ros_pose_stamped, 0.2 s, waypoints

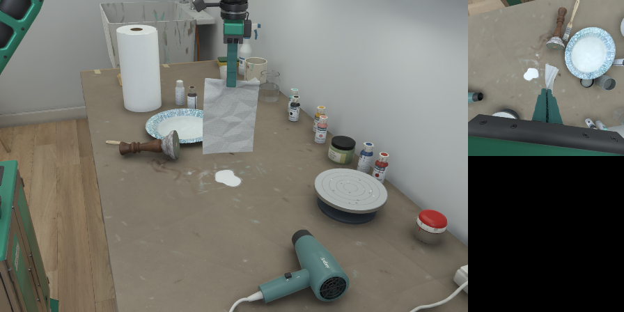R 931 28 1011, 0 0 -100, 34 94 0, 2. Camera 562 -934 1400, 32 80 -51, 94 -35 4
pose: {position: {x: 0.9308, y: 0.0281, z: 1.0111}, orientation: {x: 0.172, y: 0.985, z: -0.001, w: 0.001}}
gripper: {position: 0.0020}

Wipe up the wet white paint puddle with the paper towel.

pose: {position: {x: 0.9219, y: 0.0086, z: 0.9960}, orientation: {x: 0.171, y: 0.985, z: -0.001, w: 0.001}}
gripper: {position: 0.0000}
